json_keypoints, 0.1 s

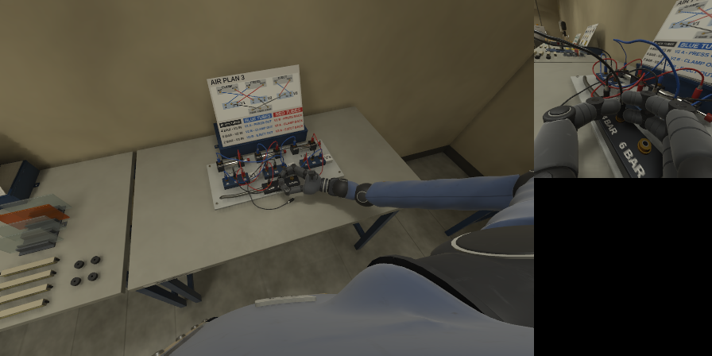R 664 -248 53, 57 81 -14, 82 -57 5, 2, tips 0 -15 160, 15 7 161, -15 11 162. Base. Head -16 53. Camera 125 -30 830, 57 -17 -80, -28 -96 0
{"arm": {"points": [595.7, -344.8, 70.0, 655.2, -241.5, 52.2, 673.0, -253.9, 53.2], "thumb": [0.0, -15.2, 159.8], "index": [15.2, 7.0, 160.9], "middle": [-15.2, 11.1, 161.6]}, "base": [0.0, 0.0, 0.000], "head": [-0.287, 0.929]}

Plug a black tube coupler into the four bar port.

{"arm": {"points": [595.8, -344.4, 69.5, 655.0, -241.0, 51.6, 673.5, -253.8, 52.7], "thumb": [0.0, -17.2, 157.8], "index": [15.2, 15.0, 158.9], "middle": [-15.2, 15.1, 158.6]}, "head": [-0.286, 0.929]}
